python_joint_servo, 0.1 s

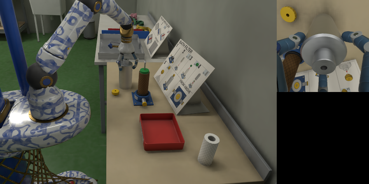R joints -27 36 22 89 -15 59 11, 435 349 140, 1 0 -100, 73 68 1, 75, tips 0 -44 146, 41 24 147, -39 23 146. Torso joints 564. Base. Camera 271 -787 691, 18 82 -54, 98 -18 6
arm.servo_j([-0.479, 0.621, 0.392, 1.545, -0.268, 1.022, 0.194])
arm.gripper.move(0.075)
arm.move_thumb(0.000, -0.044, 0.146)
arm.move_index(0.041, 0.024, 0.147)
arm.move_middle(-0.039, 0.023, 0.146)
torso.move(0.564)
base.move(0.000, 0.000, 0.000)

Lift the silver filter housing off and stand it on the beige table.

arm.servo_j([-0.480, 0.624, 0.391, 1.544, -0.269, 1.024, 0.195])
arm.gripper.move(0.077)
arm.move_thumb(0.000, -0.045, 0.146)
arm.move_index(0.042, 0.025, 0.147)
arm.move_middle(-0.040, 0.024, 0.146)
